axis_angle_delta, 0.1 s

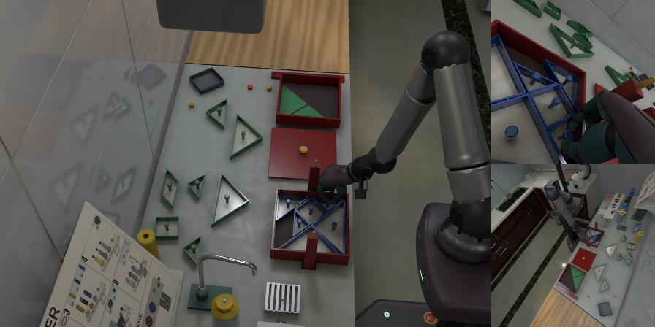R 349 -244 46, 0 0 -100, 97 -26 0, 6, tips 15 33 124, 16 62 125, 7 45 63, -10 43 56, -22 42 51. Base. Camera 495 753 1363, 6 -64 -76, -100 -9 0

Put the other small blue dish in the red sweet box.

position: -0.3 0.3 1.5; rotation: -0.67 0.11 0.73 0.7; gripper: 0.7; thumb: 0.1 0.0 0.0; index: 0.0 0.0 0.0; middle: 0.0 0.0 0.0; ring: 0.0 -0.1 0.0; little: 0.0 0.0 0.0
base: 0.0 0.0 0.0
